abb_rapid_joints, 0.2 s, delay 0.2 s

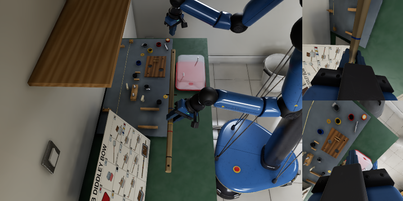R joints -3 27 88 -6 -106 33, 616 -207 200, 15 -9 -98, -52 -85 -1, 0. L joints 11 -14 119 -2 -64 -87, 481 300 139, 64 15 -76, -73 -18 -66, 23. Torso joints 801. Base. Camera 300 913 1142, 24 -55 -80, -95 -31 -8
T_ROB_R: MoveAbsJ [-3.3,27.2,87.9,-5.7,-106.4,32.9], vmax, fine, tool0;
T_ROB_R: g_MoveTo 0.0;
T_ROB_L: MoveAbsJ [11.2,-14.2,118.7,-1.6,-63.6,-87.5], vmax, fine, tool0;
T_ROB_L: g_MoveTo 22.8;
Set_torso [800.9];
Set_base [0.0,0.0,0.0];

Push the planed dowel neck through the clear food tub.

T_ROB_R: MoveAbsJ [-3.6,27.0,88.6,-5.9,-106.7,33.1], vmax, fine, tool0;
T_ROB_R: g_MoveTo 0.1;
T_ROB_L: MoveAbsJ [11.9,-14.5,119.0,-0.8,-63.4,-88.1], vmax, fine, tool0;
T_ROB_L: g_MoveTo 12.3;
Set_base [-25.8,31.8,0.0];
